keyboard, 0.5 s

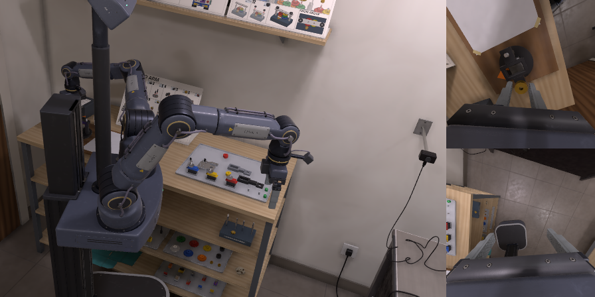R 247 776 1032, 0 100 0, 1 0 -100, 110. L -603 1011 1822, 0 100 0, -74 0 -67, 34. Base. Camera 1136, 7 52 85, 99 -13 0

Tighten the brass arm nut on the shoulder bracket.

L> a1 e11 x20
